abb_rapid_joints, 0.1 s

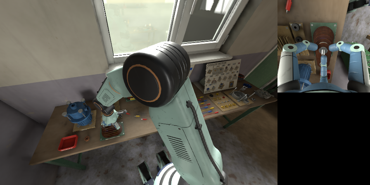R joints -27 21 111 -8 38 -105, 383 203 825, 0 0 -100, -75 66 -1, 32, tips 0 -26 133, 20 12 131, -19 11 131. Torso joints 177. Base. Head -26 46. Camera 51 175 1428, 63 -30 -72, -44 -90 0
MoveAbsJ [-26.9,21.0,111.2,-8.5,38.3,-105.3], vmax, fine, tool0;
g_MoveTo 32.1;
Set_thumb [0.0,-26.4,132.7];
Set_index [20.2,11.7,131.3];
Set_middle [-19.2,11.5,130.9];
Set_torso [177.4];
Set_base [0.0,0.0,0.0];
Set_head [-25.9,45.8];

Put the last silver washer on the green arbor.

MoveAbsJ [-27.1,20.6,111.2,-8.4,38.8,-105.2], vmax, fine, tool0;
g_MoveTo 35.1;
Set_thumb [0.0,-25.2,132.3];
Set_index [22.3,13.2,132.5];
Set_middle [-22.7,13.1,132.9];
Set_base [-0.1,0.0,0.0];
